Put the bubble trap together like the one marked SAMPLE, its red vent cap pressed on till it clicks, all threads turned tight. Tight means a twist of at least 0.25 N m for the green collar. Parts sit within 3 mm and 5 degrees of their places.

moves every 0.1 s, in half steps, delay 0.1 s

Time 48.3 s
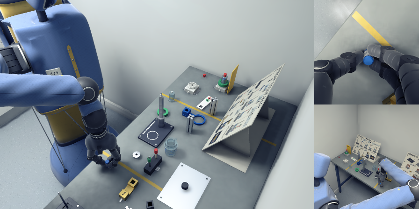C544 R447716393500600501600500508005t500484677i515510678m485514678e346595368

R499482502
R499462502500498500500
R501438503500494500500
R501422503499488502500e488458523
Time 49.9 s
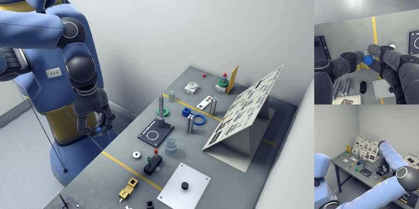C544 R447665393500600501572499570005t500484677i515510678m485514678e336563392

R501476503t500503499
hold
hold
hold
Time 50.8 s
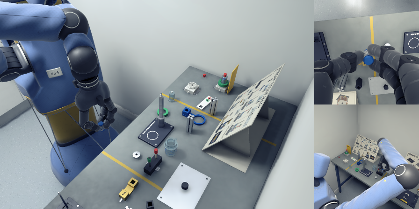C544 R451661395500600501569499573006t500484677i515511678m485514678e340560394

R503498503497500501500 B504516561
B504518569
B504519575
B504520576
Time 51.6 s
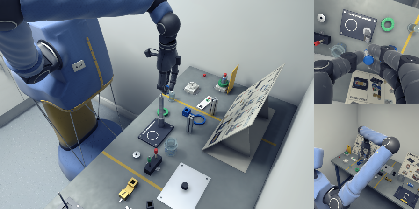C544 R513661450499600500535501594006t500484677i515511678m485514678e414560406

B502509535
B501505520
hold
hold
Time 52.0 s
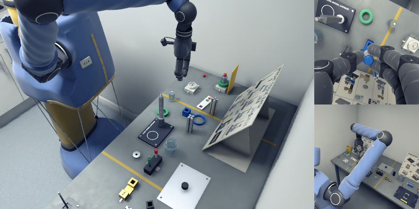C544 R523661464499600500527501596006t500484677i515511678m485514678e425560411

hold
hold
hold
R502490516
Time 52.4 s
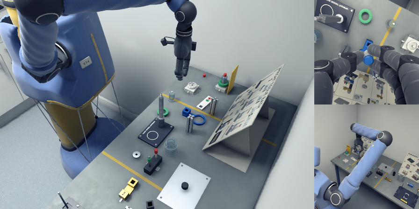C544 R522661464500600500527500596006t500484677i515511678m485514678e425560411

R506484531500498500500
R513482558500492500500
R521486581500486500500e536490547
R525492605500480500500e548488560
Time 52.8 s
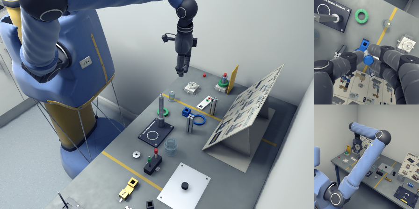C544 R524658470500600500525500597006t500484677i515511678m485514678e428559414

R527498617500476500500e555492568
R529510622501472498500e562500567
R529528616501472498500e565510562
R523556602501472498500t500504498m500495498e568524548
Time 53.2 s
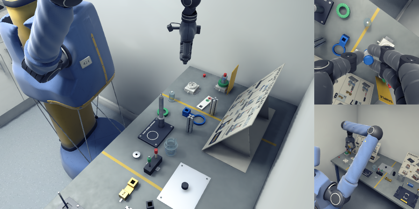C544 R531659496499600499506501600006t500484677i515511678m485514678e442557433

R518584582501472498500i500498499e569538531
R513604560503472499500e569548513
R508610541503474499500e563552502
R503604523503480499500m500495498e553550495
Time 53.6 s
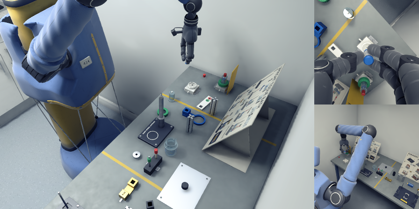C544 R534675510499600499488501599005t500485676i515510678m485514678e453562438

R501590513501488498500
R499564506501494498500
R498540504
R497518501
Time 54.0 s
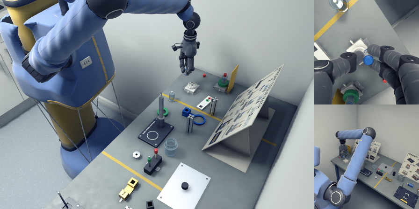C544 R535694513500600499478501597005t500484676i515510678m485514678e462571438

Rt500503499i500499500m500496499
hold
hold
R509500500
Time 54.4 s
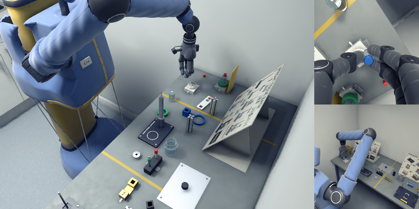C544 R535696513500600500478500597005t500484677i515510678m485514678e463572437

R519498496
R531498490
R536498488
R534498489e510504511
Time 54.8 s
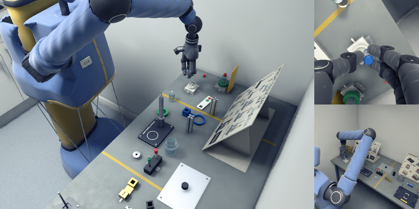C544 R540696511500600500478500597005t500484677i515510678m485514678e465574438

R523498493
R512496499
hold
hold
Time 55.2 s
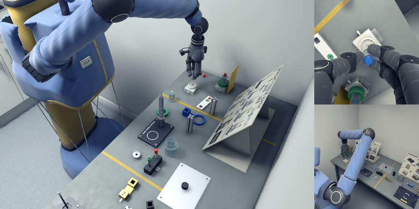C544 R544696510500600500478500597005t500484677i515510678m485514678e465574439

hold
R497514503
R496530505
R497538503
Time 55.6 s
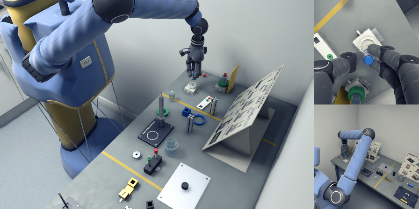C544 R544699510500600500478500597005t500484677i515510678m485514678e466575438

R498534504
R498526504
R497516503
R499510502
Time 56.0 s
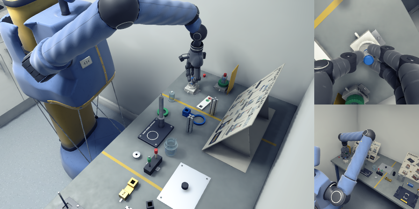C544 R544705510500600500478500597005t500484677i515510678m485514678e469579438

R499512502
R499512502e507508503
R499512502e505506502
hold
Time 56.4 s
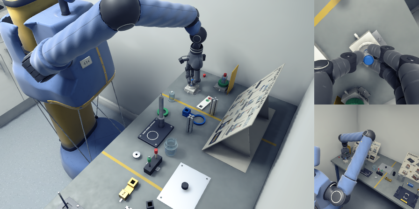C544 R544708510500600500478500597006t500484677i515510678m485514678e470580438

hold
hold
Rt500502499m500497499
Rt500501500i500499500m500499500
Rt500499500i500501500m500501500
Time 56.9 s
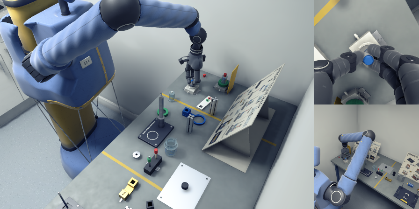C544 R544708510500600500478500597006t500484677i515510678m485514678e470580438

Rt500498500i500503500m500502500
Rt500496500i500504500m500504500
Rt500495500i500505500m500505500
Rt500494500i500510500m500507500
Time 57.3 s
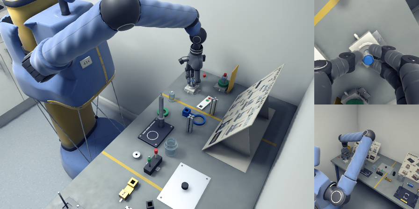C544 R544708510500600500478500597013t500480677i515514678m485518679e470580438

Rt500497500i500508500m500504500
hold
hold
R498496504t500497500i500504500m500503500
R498484504t500488500i500512500m500512500
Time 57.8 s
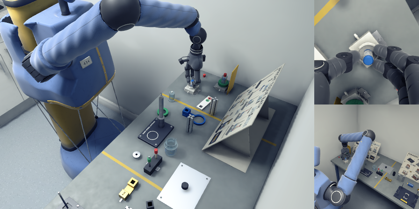C544 R544708510500600500478500597022t500477677i515521678m485522679e470580438

R499468502
R499454502
R496446500
R485434494499496502500e468464499
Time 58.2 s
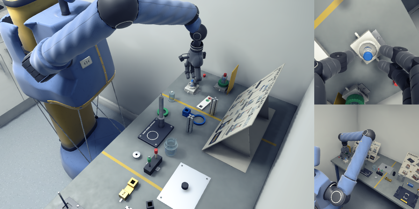C544 R544702510500600500478500597045t500466677i515533678m485533679e467576438

R472426483499490502500e454456490
R446434463500486500500e437458463
R420456445500484500500e426466439
R405478434500482500500e424478425
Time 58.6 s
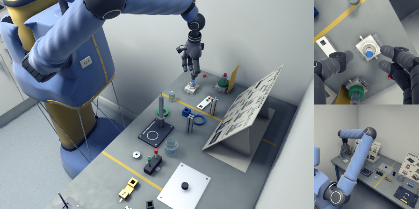C544 R538690506500600500472500596046t500465677i515533678m485534679e458569435

R408498435499484502500e432490426
R426524450499486502500e456504441
R448544468499490502500e484516458
R473546486e505522474
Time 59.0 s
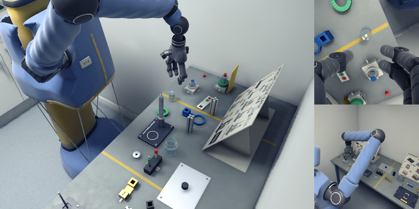C544 R518690492501600500460500592046t500465677i515533678m485534679e443566418

R490536493e513520486
R497518501e509512495
Re505506498
R498498504
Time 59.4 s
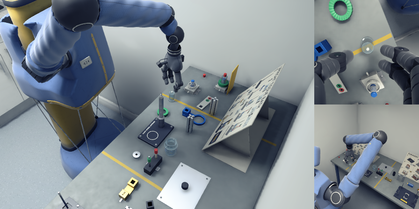C544 R516697490500600500459500591046t500465677i515533678m485534679e444569416

hold
R499500502t500505500i500495500m500495500
R500510500t500504499i500497499m500496499
R502522501t500514496i500489497m500488497
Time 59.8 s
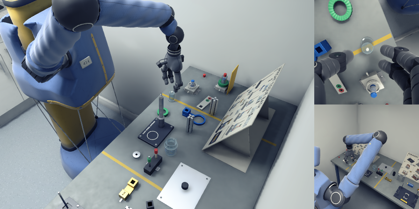C544 R516697490500600500459500591044t500466677i515533678m485533679e444569416

R501540503t500504499i500497499m500496499
R499550502t500510497i500492498m500492498e527526494
R499550502t500495502i500503502m500504501e524526495
R499540502m500504501e522524495
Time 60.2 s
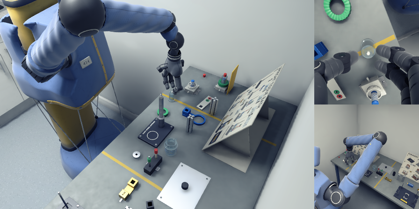C544 R516705490500600500459500591027t500475675i515525676m485525677e449573416

R499530502e518522495
R499520502e513516495
R498512504e506510496
hold
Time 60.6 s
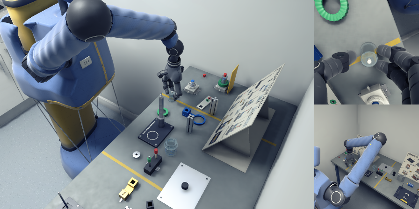C544 R516712490500600500459500591035t500471676i515528678m485528678e452576415

hold
hold
R499498502
Rt500504500i500495500m500496500
hold
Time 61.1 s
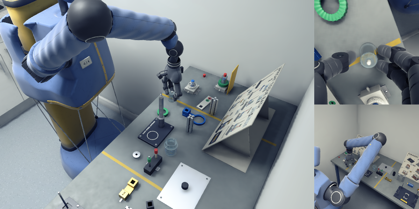C544 R516713490500600500459500591035t500471676i515528678m485528678e452577415

Rt500505500i500494500m500496500
Rt500504500i500494500m500496500
Rt500504500i500494500m500496500
Rt500504500i500494499m500496500
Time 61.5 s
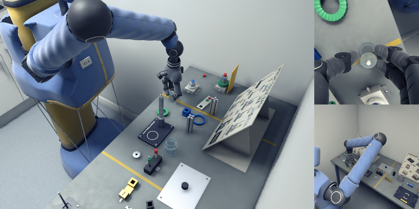C544 R516713490500600500459500591025t500476676i515522678m485524678e452577415

Rt500499500i500500499m500496500
Rt500501499i500498499m500499500
Rt500504499i500496499m500498500
Rt500507498i500495499m500498499
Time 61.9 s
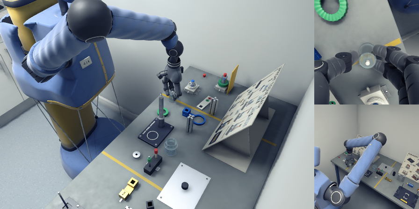C544 R516713490500600500459500591023t500476677i515520678m485521678e452576415

Rt500505499i500496499
hold
hold
R499484502
